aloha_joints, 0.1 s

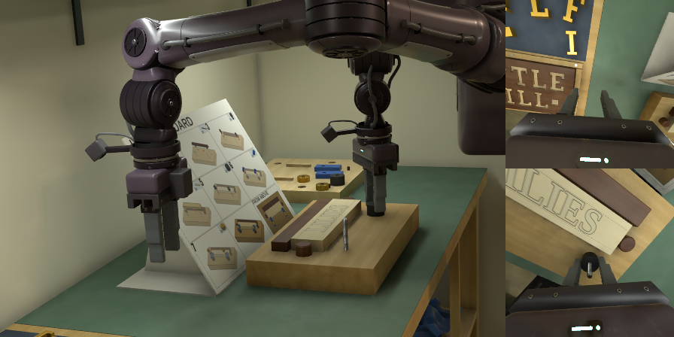R joints 109 30 -117 134 -66 0 -21, 305 -98 70, 0 0 -100, 53 -85 0, 33. L joints 119 57 -126 82 -81 16 111, 516 420 145, 0 0 -100, 0 -100 0, 42. Torso joints 749. Base. Camera 31 1461 514, 31 -92 -22, -95 -30 -6
[2.072, 1.001, -2.196, 1.423, -1.418, 0.286, 1.932, 0.38, 1.907, 0.524, -2.047, 2.345, -1.155, -0.002, -0.373, 0.30, 0.749, 0.000, 0.000, 0.000]

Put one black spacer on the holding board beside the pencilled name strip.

[2.072, 1.000, -2.196, 1.423, -1.418, 0.286, 1.932, 0.38, 1.907, 0.524, -2.048, 2.343, -1.155, -0.001, -0.375, 0.42, 0.749, 0.000, 0.000, 0.000]
